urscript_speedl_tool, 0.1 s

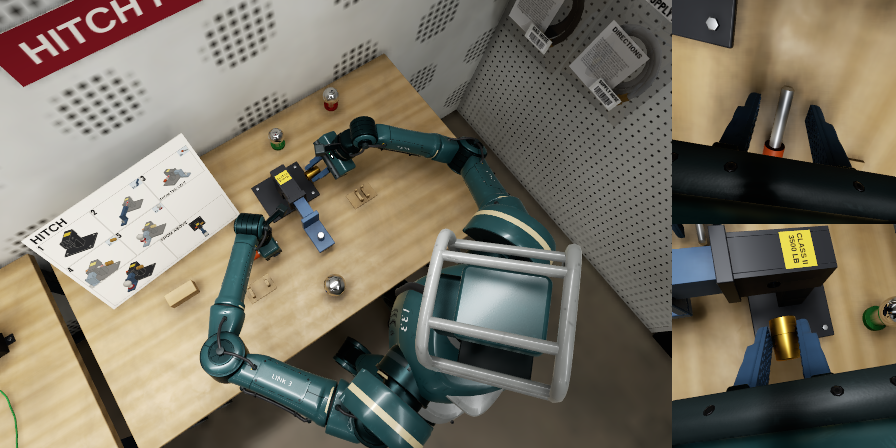R -49 1066 502, -60 79 -13, -53 -28 80, 26. L -170 1160 322, 8 99 6, 56 1 -83, 46. Base. Camera 1179, 1 95 31, 100 -1 0

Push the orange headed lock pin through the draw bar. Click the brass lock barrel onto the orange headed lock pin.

speedl(in_tool([0.000, 0.000, 0.000, 0.00, 0.00, 0.00]), a=5) # right
rq_move(220) # right
speedl(in_tool([-0.001, 0.001, -0.056, -0.03, 0.04, 0.00]), a=5) # left
rq_move(148) # left
set_base([0.000, 0.000, 0.00])
